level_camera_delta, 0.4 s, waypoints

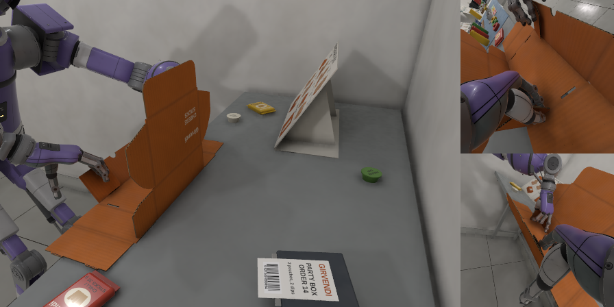R -351 443 675, 22 97 11, 87 -24 43, 96, tips 15 -9 124, 21 100 126, 4 103 125, -12 103 121. L -126 469 834, 29 95 12, 31 -22 93, 0, tips 15 -34 126, 24 -46 119, 5 -47 107, -19 -118 120. Base. Camera 1336, 0 47 88, 100 0 0

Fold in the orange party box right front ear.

R492514513500499501501t500500500i501505498m500500499r500500501 L502519504505499501500t503483496i496507496m498504497r500501500 B500500500
